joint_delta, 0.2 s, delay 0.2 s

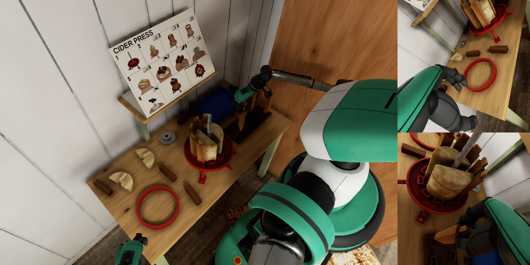R joints 41 60 -42 102 79 -68 -25, 471 -250 260, -8 -11 -99, 59 80 -13, 13, tips 14 32 124, 24 59 126, 6 61 125, -10 42 56, -22 42 51. L joints 72 111 -97 99 144 -50 -89, 302 499 261, 9 -8 -99, -68 72 -12, 58, tips 15 -10 124, 24 -83 125, 6 -83 125, -10 -40 66, -21 -39 60. Torso joints 342. Base. Camera 38 474 1168, 43 -42 -80, -71 -71 -1

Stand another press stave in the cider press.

R525462486533551431381487t503519493i498488496m500492497r500500500l501500500 L500500500500500500500501t500500500i500500500m500500500r500500500l500500500 B500500500
